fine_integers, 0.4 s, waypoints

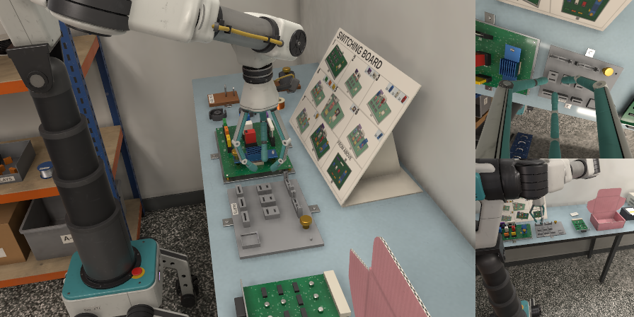R 494 -267 75, 0 0 -100, -22 -97 0, 34, tips 0 -24 199, 20 12 200, -20 12 199. Base. Camera 388 -1090 616, 5 84 -53, 99 -12 -9
49374,-26744,7533,-31202,3528,50,3382,0,-2360,19923,2047,1151,19955,-1974,1151,19936,0,0,0

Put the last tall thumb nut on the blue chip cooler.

53257,-35607,7436,-30721,-6701,15,3400,0,-2324,19960,2001,1162,19961,-2009,1161,19945,-1,-6,0
